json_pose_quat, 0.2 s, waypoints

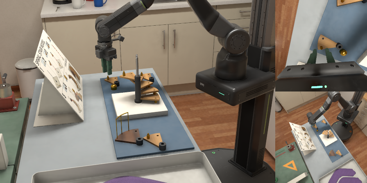R 544 -331 921, 0 0 -100, -8 100 0, 30. Base. Camera 1287 1057 1572, -49 -75 -44, -83 56 -3
{"arm": {"position": [0.544, -0.331, 0.921], "rotation": [0.002, 0.042, -0.999, -0.001], "gripper": 0.030}, "base": [0.000, 0.000, 0.000]}

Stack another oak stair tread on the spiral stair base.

{"arm": {"position": [0.544, -0.330, 0.899], "rotation": [0.003, 0.042, -0.999, -0.001]}}
